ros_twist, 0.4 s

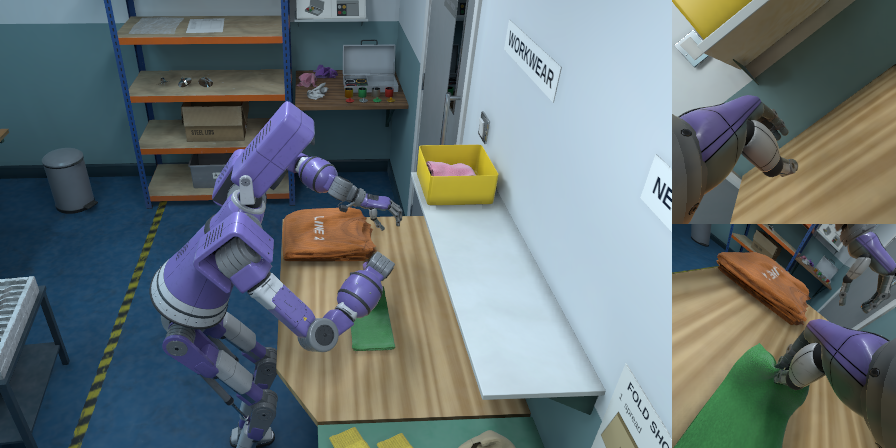R 456 50 856, 0 9 -100, -1 100 9, 0, tips 15 35 125, 21 49 125, 5 49 125, -13 47 122. L 546 260 967, 43 -7 -90, -89 13 -44, 43, tips 15 -18 124, 21 -76 126, 4 -75 125, -13 -76 122. Base. Camera 262 -1467 2141, 4 83 -56, 100 -5 1

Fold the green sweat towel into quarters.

right_twist: {linear: {x: 0.000, y: -0.045, z: 0.032}, angular: {x: 0.28, y: 0.03, z: 0.02}}
right_gripper: {position: 0.000}
right_thumb: {thumb_x: 0.000, thumb_y: 0.000, thumb_z: 0.000}
right_index: {index_x: 0.000, index_y: 0.000, index_z: 0.000}
right_middle: {middle_x: 0.000, middle_y: 0.000, middle_z: 0.000}
right_ring: {ring_x: 0.000, ring_y: 0.000, ring_z: 0.000}
left_twist: {linear: {x: 0.000, y: 0.000, z: 0.000}, angular: {x: 0.00, y: 0.00, z: 0.00}}
left_gripper: {position: 0.043}
left_thumb: {thumb_x: 0.000, thumb_y: 0.000, thumb_z: 0.000}
left_index: {index_x: 0.000, index_y: 0.000, index_z: 0.000}
left_middle: {middle_x: 0.000, middle_y: 0.000, middle_z: 0.000}
left_ring: {ring_x: 0.000, ring_y: 0.000, ring_z: 0.000}
cmd_vel: {linear: {x: 0.000, y: 0.000}, angular: {z: 0.000}}
